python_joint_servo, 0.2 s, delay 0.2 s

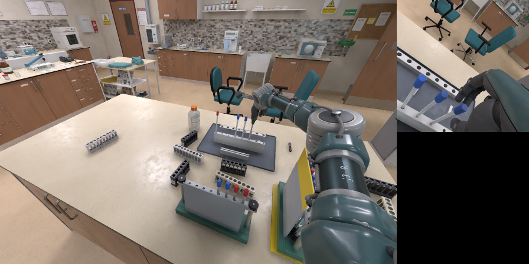R joints 100 61 -113 45 76 -51 45, 627 -652 212, 4 -4 -100, 63 -78 6, 25, tips 15 27 125, 24 67 126, 6 67 125, -10 40 66, -21 39 59. Torso joints 896. Base. Head -29 35. Camera 131 -49 654, 71 -39 -58, -48 -88 0
arm.servo_j([1.737, 1.063, -1.971, 0.792, 1.327, -0.886, 0.794])
arm.gripper.move(0.025)
arm.move_thumb(0.015, 0.027, 0.125)
arm.move_index(0.024, 0.067, 0.126)
arm.move_middle(0.006, 0.067, 0.125)
arm.move_ring(-0.010, 0.040, 0.066)
arm.move_little(-0.021, 0.039, 0.059)
torso.move(0.896)
base.move(0.000, 0.000, 0.000)
head.move(-0.499, 0.619)

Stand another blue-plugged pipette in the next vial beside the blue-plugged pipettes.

arm.gripper.move(0.002)
arm.move_thumb(0.016, 0.043, 0.122)
arm.move_index(0.022, 0.058, 0.124)
arm.move_middle(0.004, 0.058, 0.122)
head.move(-0.497, 0.617)
